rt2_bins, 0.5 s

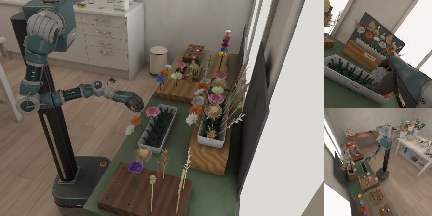R 442 -163 147, 58 -11 -81, 78 -24 58, 36, tips 15 19 125, 21 71 125, 4 70 125, -12 64 122, -28 67 109. Base. Camera 546 -1186 893, 2 81 -59, 100 0 3

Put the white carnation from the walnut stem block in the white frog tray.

0 142 123 110 128 128 128 165 128 128 128 128 128 128 128 128 128 128 128 128 128 128 128 128 128 128
